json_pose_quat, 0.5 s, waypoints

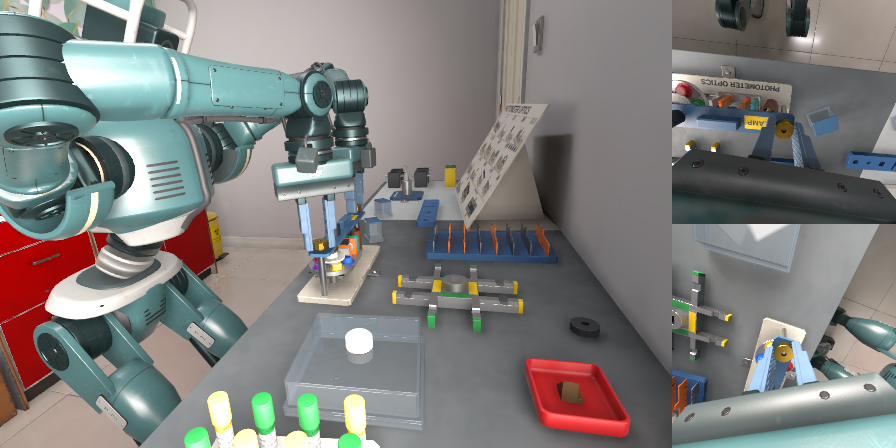R 430 -106 102, 0 0 -100, -85 -53 0, 23. L 429 110 101, -1 0 -100, 13 99 0, 24. Base. Camera 633 -615 290, -31 91 -29, 95 30 -8
{"right": {"position": [0.430, -0.106, 0.102], "rotation": [0.002, -0.875, 0.485, 0.000], "gripper": 0.023}, "left": {"position": [0.429, 0.110, 0.101], "rotation": [0.004, -0.064, -0.998, -0.001], "gripper": 0.024}, "base": [0.000, 0.000, 0.000]}

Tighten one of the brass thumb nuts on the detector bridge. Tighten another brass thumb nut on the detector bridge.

{"right": {"position": [0.431, -0.107, 0.102], "rotation": [0.002, -0.500, 0.866, -0.001], "gripper": 0.000}, "left": {"rotation": [0.005, -0.567, -0.824, 0.003], "gripper": 0.000}}
